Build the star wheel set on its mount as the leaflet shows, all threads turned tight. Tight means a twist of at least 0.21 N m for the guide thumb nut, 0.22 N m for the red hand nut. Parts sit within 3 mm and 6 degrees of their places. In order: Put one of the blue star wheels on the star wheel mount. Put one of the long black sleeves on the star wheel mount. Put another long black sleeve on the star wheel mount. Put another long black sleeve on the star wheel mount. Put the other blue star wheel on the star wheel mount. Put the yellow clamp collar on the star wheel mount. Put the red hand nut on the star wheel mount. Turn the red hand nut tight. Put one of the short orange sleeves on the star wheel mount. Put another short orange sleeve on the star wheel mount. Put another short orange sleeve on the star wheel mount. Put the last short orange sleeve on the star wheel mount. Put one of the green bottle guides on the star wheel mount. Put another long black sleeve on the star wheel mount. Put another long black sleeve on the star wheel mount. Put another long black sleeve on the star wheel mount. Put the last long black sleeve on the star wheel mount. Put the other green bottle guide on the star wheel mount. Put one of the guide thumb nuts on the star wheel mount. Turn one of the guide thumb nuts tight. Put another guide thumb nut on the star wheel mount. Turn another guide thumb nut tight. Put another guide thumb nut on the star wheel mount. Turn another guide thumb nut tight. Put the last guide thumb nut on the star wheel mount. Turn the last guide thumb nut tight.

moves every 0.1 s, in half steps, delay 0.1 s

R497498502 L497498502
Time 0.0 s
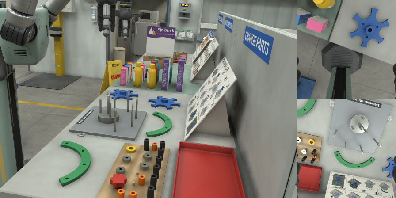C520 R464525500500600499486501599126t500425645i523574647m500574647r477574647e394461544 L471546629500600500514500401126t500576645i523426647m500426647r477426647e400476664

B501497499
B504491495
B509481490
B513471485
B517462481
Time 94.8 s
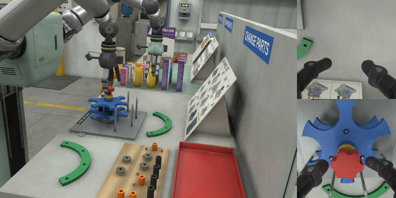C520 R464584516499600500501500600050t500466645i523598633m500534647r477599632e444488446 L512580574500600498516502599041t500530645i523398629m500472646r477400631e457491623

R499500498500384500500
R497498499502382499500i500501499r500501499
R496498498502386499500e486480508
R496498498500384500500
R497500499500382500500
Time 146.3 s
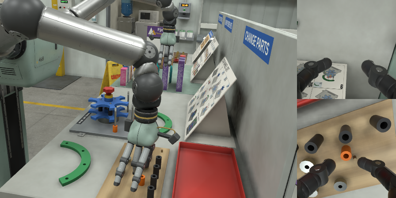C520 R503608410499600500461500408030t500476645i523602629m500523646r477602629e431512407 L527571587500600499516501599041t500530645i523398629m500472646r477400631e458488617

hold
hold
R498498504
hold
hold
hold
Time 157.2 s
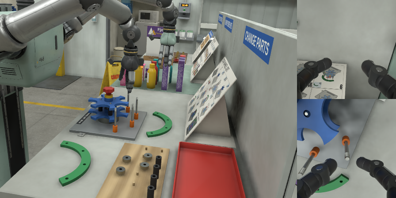C520 R483591538498600502475497597026t500478645i523600632m500521647r477602629e452497471 L527571587500600498516502599041t500530645i523398629m500472646r477400631e458488617

Rt500462503i500485510m500539502r500478514
Rt500458498i500478512m500540498r500477513
Rt500469496i500482509m500528497r500483509
Rt500482496i500489505m500518496
Rt500489497m500509498
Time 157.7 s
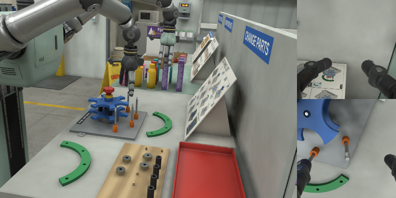C520 R483591538498600502475497597112t500435648i523579645m500565649r477578645e452497471 L527571587500600498516502599041t500530645i523398629m500472646r477400631e458488617

hold
R498496497t500498498i500497500m500499499r500498500
R503482482500508500500t500504499i500494500m500494500r500495500
R507468462500516500500t500507499i500492500m500491500r500492500
R501468438500524500500t500509500i500491500m500490500r500490500
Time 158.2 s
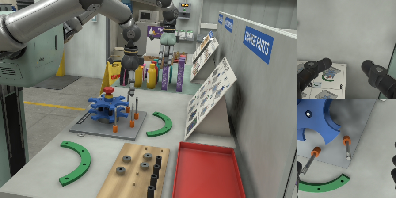C520 R484589537498600502477497597125t500428646i523571647m500570647r477572647e452497470 L527571587500600498516502599041t500530645i523398629m500472646r477400631e458488617

R493476417498528501500t500510500i500490500m500490500r500490500e487486430
R486484402498532501500t500508500i500490500m500490500r500490500e475474422
R480492399498534501500t500507500i500490500m500490500r500490500e472480416
R476500397498536501500t500506500i500489500m500489500r500489500e473496411
R475506395498536501500t500506500i500489500m500489500r500489500e473508408
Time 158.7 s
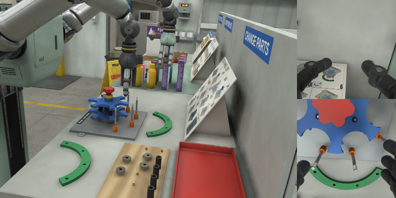C520 R482584515498600502505498600097t500440646i523556647m500554647r477556647e447492450 L527571587500600498516502599041t500530645i523398629m500472646r477400631e458488617

R472510395498536501500t500507499i500489500m500489500r500489500e469512409
R469512397498536501500t500508499i500489500m500489500r500489500e465514413
R467516398498534501500t500509500i500489500m500488500r500489500e460514417
R466520401497534499500t500509500i500489500m500488500r500489500e450502427
R464524405497536499500t500510500i500490500m500495500r500489500e449506433
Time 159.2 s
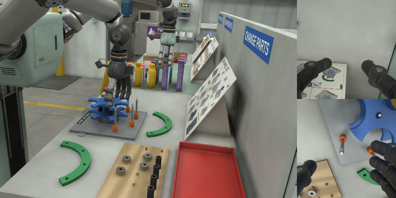C520 R475587487498600502538499593070t500450645i523539647m500538647r477539647e437494425 L527571587500600498516502599041t500530645i523398629m500472646r477400631e458488617

R462528406500536500500t500510500i500495500m500495500r500495500e449522430
R459536408498536501500t500510500i500496500r500496500e450532427
R457542412498534501500t500510500m500497500e451536436
R456546421498532501500t500501499i500498499r500498499
R458546437499530498500t500504499i500496499m500496499r500496499
